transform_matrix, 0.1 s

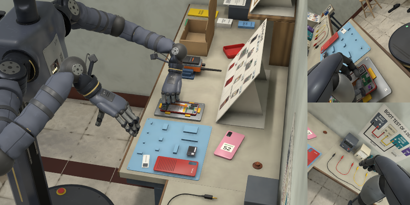R 429 -281 366, 0 0 -100, 100 0 0, 96, tips 15 -12 123, 21 106 124, 4 106 125, -13 107 122, -28 104 102. L 455 275 23, 0 -1 -100, 9 100 -1, 1, tips 18 -35 106, 19 -57 108, 6 -45 64, -10 -42 58, -21 -41 52. Base. Camera 841 -1369 1339, -21 76 -61, 97 23 -4
right matrix: 0.001 1.000 -0.001 0.429 1.000 -0.001 0.000 -0.281 0.000 -0.001 -1.000 0.366; gripper: 0.096; thumb: 0.015 -0.012 0.123; index: 0.021 0.106 0.124; middle: 0.004 0.106 0.125; ring: -0.013 0.107 0.122; little: -0.028 0.104 0.102
left matrix: -0.996 0.089 0.001 0.455 0.089 0.996 -0.007 0.275 -0.002 -0.007 -1.000 0.023; gripper: 0.001; thumb: 0.018 -0.035 0.106; index: 0.019 -0.057 0.108; middle: 0.006 -0.045 0.064; ring: -0.010 -0.042 0.058; little: -0.021 -0.041 0.052
base: 0.000 0.000 0.000

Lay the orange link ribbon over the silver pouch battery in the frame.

right matrix: 0.000 1.000 -0.001 0.430 1.000 0.000 0.000 -0.281 0.000 -0.001 -1.000 0.366
left matrix: -0.996 0.094 -0.002 0.454 0.094 0.996 -0.005 0.277 0.002 -0.005 -1.000 0.020; gripper: 0.000; thumb: 0.019 -0.038 0.104; index: 0.019 -0.053 0.106; middle: 0.006 -0.044 0.065
